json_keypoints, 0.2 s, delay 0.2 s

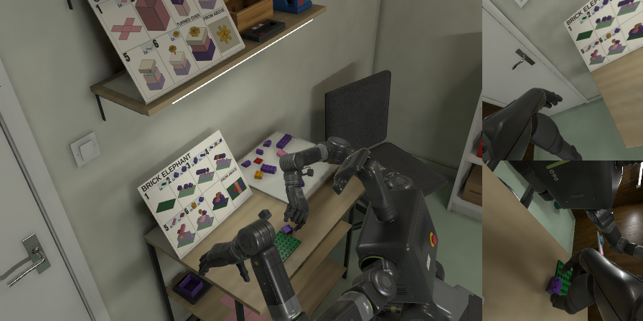R 459 -9 819, 27 42 -87, -84 54 0, 26, tips 15 19 125, 15 76 125, 7 44 74, -10 40 66, -21 39 59. L 500 411 1015, 0 0 -100, -100 0 0, 96, tips 15 12 123, 21 -106 124, 4 -106 125, -13 -107 122, -28 -104 102. Base. Camera 77 1090 2001, 36 -71 -61, -91 -41 -7
{"right": {"points": [426.9, -59.1, 923.2, 478.1, -21.4, 818.9, 439.8, 3.3, 819.0], "thumb": [15.0, 19.2, 124.5], "index": [14.6, 76.0, 125.3], "middle": [6.6, 43.6, 74.0], "ring": [-10.3, 40.3, 65.8], "little": [-21.3, 38.6, 59.2]}, "left": {"points": [499.7, 411.4, 1135.4, 441.5, 411.5, 1015.5, 557.5, 411.5, 1015.3], "thumb": [15.0, 12.0, 123.1], "index": [21.1, -105.7, 124.2], "middle": [4.0, -106.2, 125.3], "ring": [-12.6, -106.9, 121.5], "little": [-28.1, -104.4, 102.2]}, "base": [0.0, 0.0, 0.000]}

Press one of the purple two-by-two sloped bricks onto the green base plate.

{"right": {"points": [431.3, -52.3, 910.0, 478.3, -11.9, 805.7, 448.3, 7.5, 805.8], "thumb": [15.1, 25.9, 124.5], "index": [14.7, 68.3, 125.3], "ring": [-10.4, 40.4, 65.9], "little": [-20.9, 38.7, 59.2]}, "left": {"points": [500.0, 411.2, 1135.2, 441.7, 411.4, 1015.4, 557.7, 411.4, 1015.1]}, "base": [-0.2, 0.1, 0.000]}
